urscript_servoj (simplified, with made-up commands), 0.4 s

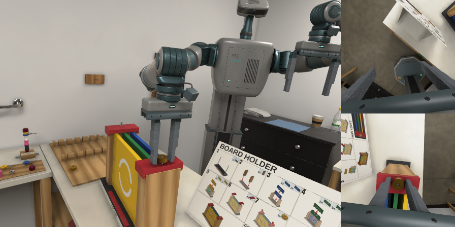R joints 69 30 -49 60 58 -104 -13, 763 -348 289, 0 0 -100, 53 -85 0, 42. L joints 104 35 -83 116 -73 98 -97, 504 135 495, 0 0 -100, 0 -100 0, 128. Torso joints 888. Base. Camera 1304 -317 551, -97 -4 -24, -6 99 10
right: servoj([1.1991, 0.5171, -0.8582, 1.0412, 1.0100, -1.8196, -0.2236])
right: rq_move(171)
left: servoj([1.8170, 0.6158, -1.4450, 2.0295, -1.2711, 1.7177, -1.6929])
left: rq_move(0)
set_torso([0.888])
set_base([0.000, 0.000, 0.0000])

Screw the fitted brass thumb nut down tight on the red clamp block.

right: servoj([1.2383, 0.5436, -0.9665, 1.0435, 1.0969, -1.7730, -1.1859])
set_base([0.000, 0.000, 0.0005])
